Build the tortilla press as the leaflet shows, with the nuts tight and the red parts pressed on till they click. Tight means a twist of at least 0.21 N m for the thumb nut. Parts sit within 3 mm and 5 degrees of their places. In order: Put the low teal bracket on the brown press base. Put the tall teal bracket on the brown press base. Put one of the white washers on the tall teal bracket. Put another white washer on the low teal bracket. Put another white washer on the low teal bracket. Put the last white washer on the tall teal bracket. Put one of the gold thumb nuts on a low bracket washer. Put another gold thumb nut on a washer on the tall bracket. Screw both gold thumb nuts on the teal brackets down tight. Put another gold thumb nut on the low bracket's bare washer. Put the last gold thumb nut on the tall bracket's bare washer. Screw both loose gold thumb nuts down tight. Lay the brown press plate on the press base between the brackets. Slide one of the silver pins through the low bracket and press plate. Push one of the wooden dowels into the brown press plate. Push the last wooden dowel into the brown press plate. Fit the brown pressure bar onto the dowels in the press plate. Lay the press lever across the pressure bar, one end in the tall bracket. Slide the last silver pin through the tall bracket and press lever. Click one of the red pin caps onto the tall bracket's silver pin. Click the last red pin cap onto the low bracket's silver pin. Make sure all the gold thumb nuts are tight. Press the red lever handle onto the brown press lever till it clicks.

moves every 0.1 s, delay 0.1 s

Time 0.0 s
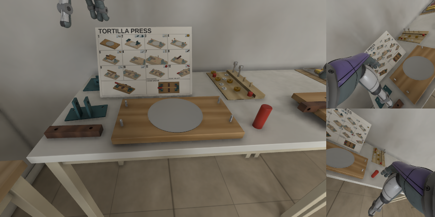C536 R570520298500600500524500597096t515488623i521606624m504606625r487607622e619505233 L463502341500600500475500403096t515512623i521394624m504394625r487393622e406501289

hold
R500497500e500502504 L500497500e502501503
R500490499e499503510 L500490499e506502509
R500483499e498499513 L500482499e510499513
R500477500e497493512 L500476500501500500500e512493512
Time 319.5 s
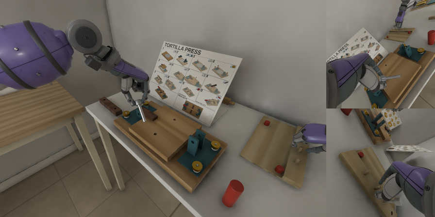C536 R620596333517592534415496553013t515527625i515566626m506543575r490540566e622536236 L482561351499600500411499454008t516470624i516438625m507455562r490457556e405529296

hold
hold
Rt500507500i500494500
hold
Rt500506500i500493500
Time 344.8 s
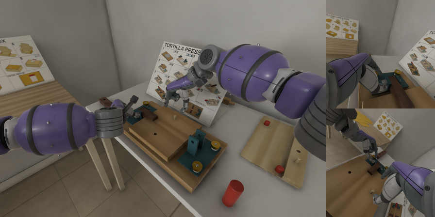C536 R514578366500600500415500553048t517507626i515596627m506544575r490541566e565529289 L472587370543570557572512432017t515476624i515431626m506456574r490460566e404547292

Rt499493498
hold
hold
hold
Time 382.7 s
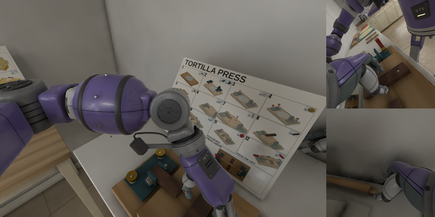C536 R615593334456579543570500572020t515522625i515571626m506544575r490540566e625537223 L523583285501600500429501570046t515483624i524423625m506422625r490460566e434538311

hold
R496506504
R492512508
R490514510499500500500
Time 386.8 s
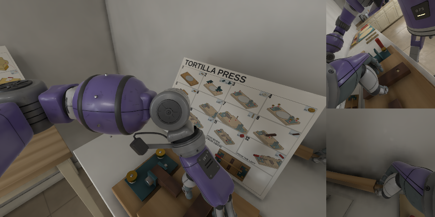C536 R627595323461583539570500571003t515534624i516560625m507545563r490544555e626536215 L523583285501600499429501570046t515483624i524423625m506422625r490460566e434538311

R525499476
R525499476
R523500476
R522501476
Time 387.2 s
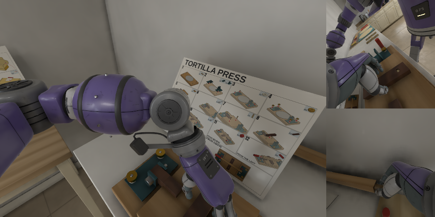C536 R639595311461584538570500571003t515534624i516560625m507545563r490544555e626533205 L523583285501600499429501570046t515483624i524423625m506422625r490460566e434538311

R521501478
R519502479500501501500
R515504481501501501500
R513505483502501501500
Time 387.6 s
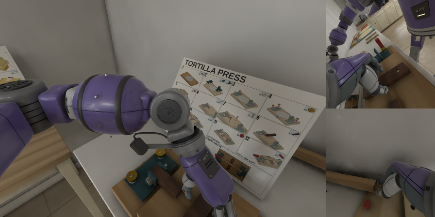C536 R646596303461583539571500570003t515534624i516560625m507545563r490544555e626532200 L523583285501600499429501570046t515483624i524423625m506422625r490460566e434538311

R511505486
R509506490501500501500
R506506494501500502500
R505505496501500502500
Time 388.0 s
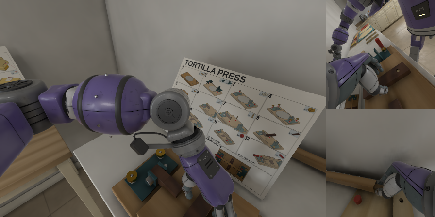C536 R651598297460582541571500570003t515534624i516560625m507545563r490544555e625531197 L523583285501600499429501570046t515483624i524423625m506422625r490460566e434538311

R503503497501500501500
hold
hold
hold
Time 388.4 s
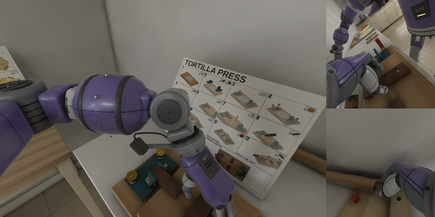C536 R652599296459581542571500570003t515534624i516560625m507545563r490544555e625531198 L523583285501600499429501570046t515483624i524423625m506422625r490460566e434538311

Rt501509497i501492497 L500486500
Rt499500500i500499500 L500470500
Rt500499500i500501500 L500456500
R500499500t500498500i500501500 L500448500e504472502
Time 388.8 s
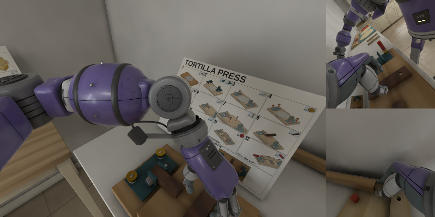C536 R652599296459581542571500570005t515533625i515561626m507545563r490544555e625531198 L523574285501600500429501570046t515483624i524423625m506422625r490460566e435535311

R499492500t500498500i500502500 L500452500e504471501
R499484500t501498500i500502500 L500465500
R498477500499498499500t500492500i499508500m500499504r500498504 L500481500
R494471501497494497500r500499505 L500494500
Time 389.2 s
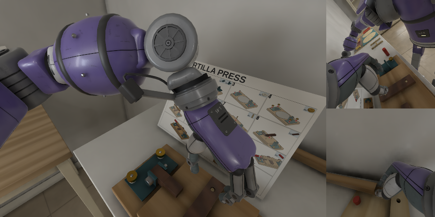C536 R651595297459581542571500570008t515531625i516563626m507545563r490544556e625530196 L523556285501600500429501570046t515483624i524423625m506422625r490460566e436524312

R480464502494487493500m500499508r500499505
R464460502491481489500t500498500i500501500m500500505r500499505
R451462502490477485500m500500504r500499505
R442469502490476484500m500500502r500499504
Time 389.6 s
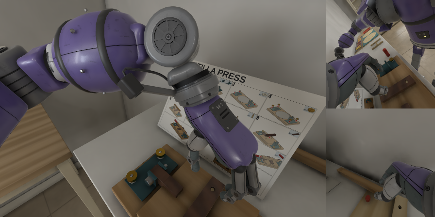C536 R640579296463590524554499584018t515524625i515570626m507544570r490541562e624528193 L523555285501600499429501570046t515483624i524423625m506422625r490460566e436524312

R440475501492476483500m499500502r500499503
R438476501494476483500m499500502
R438477501495477484500m500500502
R442479500496479485500m500500502
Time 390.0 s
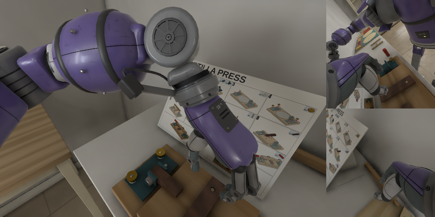C536 R615568296483599505522499598018t515524625i515569626m506544572r490540566e625527195 L523556285501600499429501570046t515483624i524423625m506422625r490460566e436524312

R451481500498482488500
R465485500499488492500
R481492499499494496500
R494497500500498499500
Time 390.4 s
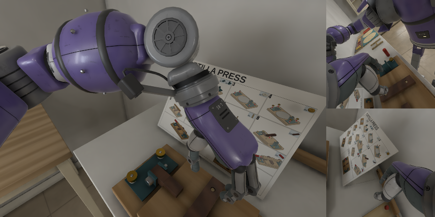C536 R597561295500600500499500600017t515524625i515569626m506543574r490540566e626528203 L523556285501600499429501570046t515483624i524423625m506422625r490460566e436524312

hold
R500501500
B500500499
B499497492
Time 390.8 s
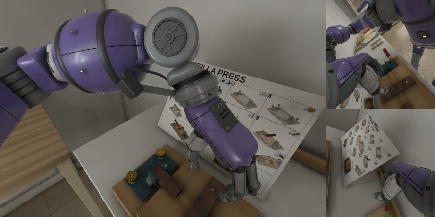C536 R597561295500600500499500600017t515524625i515569626m506543574r490540566e626528204 L523556285501600499429501570046t515483624i524423625m506422625r490460566e436524312

B498493480
B496489465
R502500499 B495485451
B494482441
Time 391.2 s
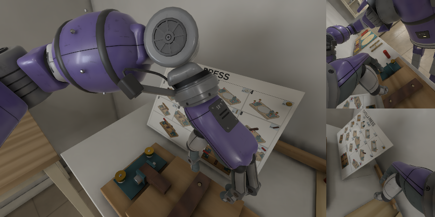C536 R597561295500600500499500600017t515524625i515569626m506543574r490540566e626528203 L523556285501600499429501570046t515483624i524423625m506422625r490460566e436524312

B493480434
B492479430
B492478429
B493479431
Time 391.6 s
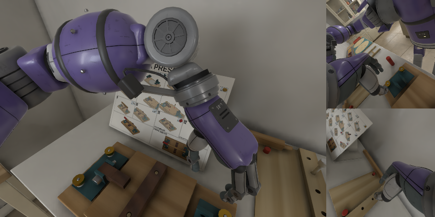C536 R597561295500600500499500600017t515524625i515569626m506543574r490540566e625528208 L523556285501600499429501570046t515483624i524423625m506422625r490460566e432524311

B494481436
B494483443
B495486454
B497490467
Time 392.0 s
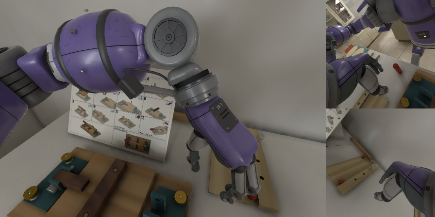C536 R597561295500600500499500600017t515524625i515569626m506543574r490540566e625528206 L523556285501600499429501570046t515483624i524423625m506422625r490460566e434524311

B498494482
hold
hold
hold
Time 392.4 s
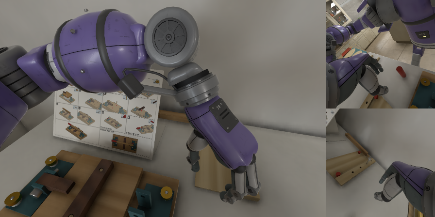C536 R597561295500600500499500600017t515524625i515569626m506543574r490540566e626528203 L523556285501600500429501570046t515483624i524423625m506422625r490460566e436524312

hold
hold
L501503513501493500500
L501507528501485499500
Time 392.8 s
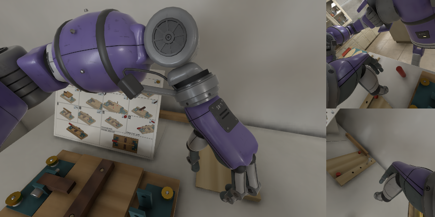C536 R597561295500600500499500600017t515524625i515569626m506543574r490540566e626528203 L523556285501600500428501570046t515483624i524423625m506422625r490460566e436524312

L502508542502476498500
L503507550504470498500e481496494
L503507552504467498500e484492494
L503507553505465499500e489494496
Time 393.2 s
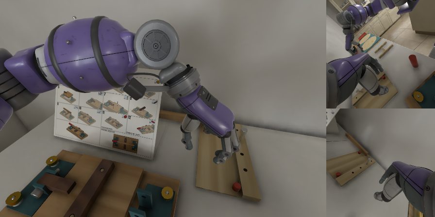C536 R597561295500600500499500600017t515524625i515569626m506543574r490540566e626528203 L524559305502600504407501537046t515483624i524423625m506422625r490460566e430524310

L503509552505464500500e495494498
L504511552505463500500
L504514551505464500500
L504516551505464501500
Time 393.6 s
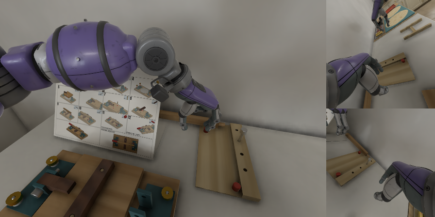C536 R597561295500600500499500600017t515524625i515569626m506543574r490540566e626528203 L525564328498599510401500484046t515483624i524423625m506422625r490460566e428522309

L504519552505464502500
L505522551505464502500
L505526552505464503500e536505508
L505529554504464503500e542506507
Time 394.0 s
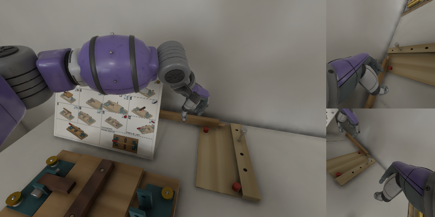C536 R597561295500600500499500600017t515524625i515569626m506543574r490540566e626528203 L526573350489599513423499436046t515483624i524423625m506422625r490460566e437523312

L505530553504466503500
L505531550503469504500
L505526542503476503500
L503519531502483502500
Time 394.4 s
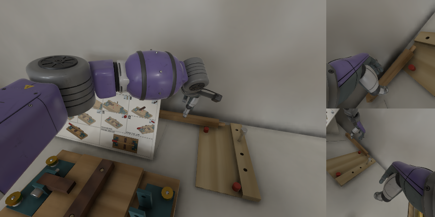C536 R597561295500600500499500600017t515524625i515569626m506543574r490540566e626528203 L527586374478597508465499406046t515483624i524423625m506422625r490460566e462530314

L501510516501491501500
L501503505
hold
hold
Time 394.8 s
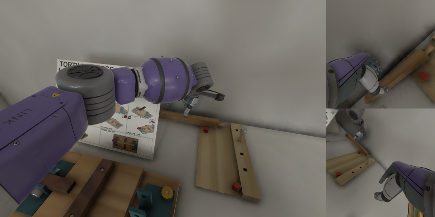C536 R597560295500600500499500600017t515524625i515569626m506543574r490540566e626528204 L528589378476597506472500404045t515483624i524423625m507424625r490460566e467532314

L501508501
L502515501500501500500m500497500
L502519501500501501500
L502517502m500496500
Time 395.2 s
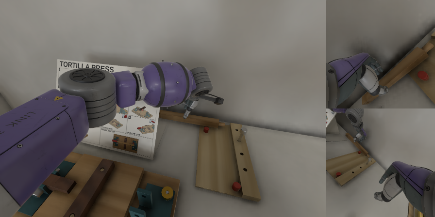C536 R597560295500600500499500600017t515524625i515569626m506543574r490540566e626528204 L528593378476597508472501404045t515483624i524423625m506425625r490460566e468534313

L501516502
L501514502499501500500m500494500
L501512502m500494501
L501509502m500493501e504500499
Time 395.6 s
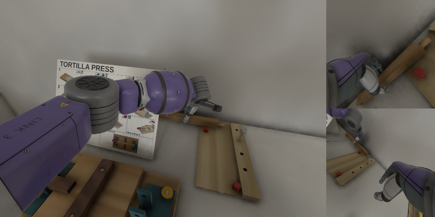C536 R597560295500600500499500600017t515524625i515569626m506543574r490540566e626528204 L528599379476597509471502404044t515483624i524423625m506425625r490460566e468537313

hold
Lm501493500
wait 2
Lt500495500i500504500m500504500
Lm500505499
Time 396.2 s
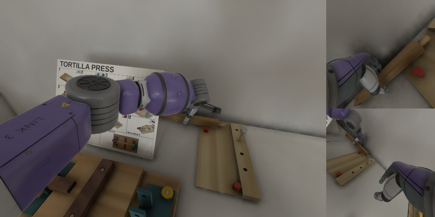C536 R597560295500600500499500600017t515524625i515569626m506543574r490540566e626528204 L528600379477597509471502404045t515483624i524423625m506424626r490460566e469537313

Lt500495500i500504500m500506499
Lt500496500i500504500m500505500
Lt500496500i500504500m500504500
Lt500496500i500504500m500504500
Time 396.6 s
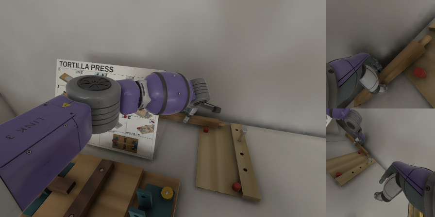C536 R597560295500600500499500600017t515524625i515569626m506543574r490540566e626528203 L528600379476597508471501404034t515478624i524428625m506431625r490460566e469537313

Lt500496500i500504500m500505500
L500500499t500496500i500504500m500504500
Lt500501500i500504500m500499500
Li500504501
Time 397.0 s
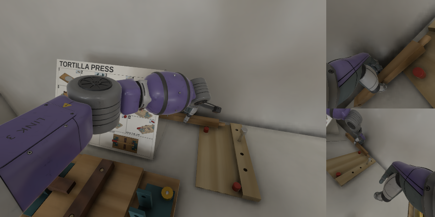C536 R597560295500600500499500600017t515524625i515569626m506543574r490540566e626528203 L528600379476597508471500404026t515475625i524434625m506435626r490460566e469537313

Lt500498499i500499500m500501499
Lt500492499i500501499m500504499r500500499
Lt501487497i499504498m500507498r500500497
Lt501484496i499507498m500508497
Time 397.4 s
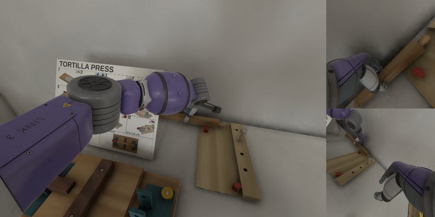C536 R597560295500600500499500600017t515524625i515569626m506543574r490540566e626528203 L528600379476597508471500404025t515474624i524434625m506435625r490460566e469537313

Lr500500497
Lt501486497r500500497
hold
Lr500500497
hold
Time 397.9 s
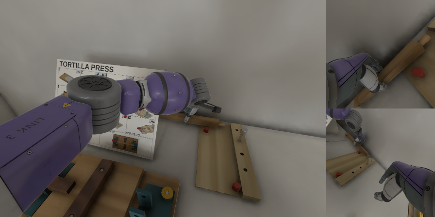C536 R597560295500600500499500600017t515524625i515569626m506543574r490540566e626528203 L528600379476597508471500404023t515473624i523435625m507435625r490460561e469537313

L500496500500501500500r500499497
L500489499500502500500
L499482495500508500500
L497479487500518500500r500499498
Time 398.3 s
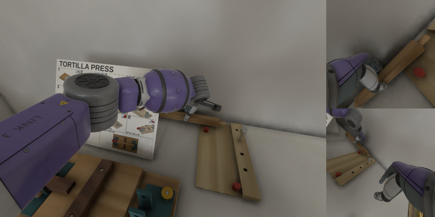C536 R597560295500600500499500600017t515524625i515569626m506543574r490540566e626528203 L528596378476597509466500406024t516473624i523435625m507435625r490459558e466535313

L494478480500525500500
L493479475500526500500
L492481471500527500500t500486496r500499499e459486499
L492483469500527500500
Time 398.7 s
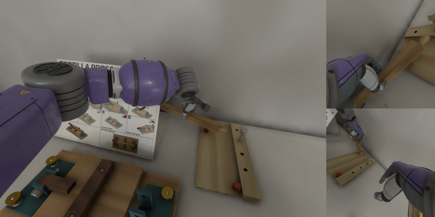C536 R597560295500600500499500600017t515524625i515569626m506543574r490540566e626528203 L526588369481597517437501423024t516473624i523435625m507435625r490458556e453531314

L490484467499526500500
L489484466499526501500
L489484467500527501500
L489486468499527500500
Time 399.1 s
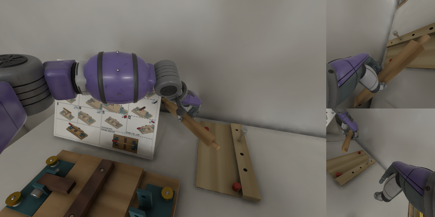C536 R597561295500600500499500600017t515524625i515569626m506543574r490540566e626528203 L522581355488596524411500454023t515473624i523435625m507435625r490457555e436527312

L488487467499527500500e471493490
L488486468499526500500e474494490
L488487469499526500500e479497491
L487488469499527500500e481498491
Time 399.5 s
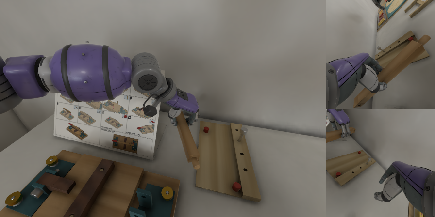C536 R597560295500600500499500600017t515524625i515569626m506543574r490540566e626528203 L517575341498596527400500492023t515473624i523435625m507435625r490457555e424524308

L487489470500527500500
L486489471500527500500
L486490471499526500500
L486490472499526500500
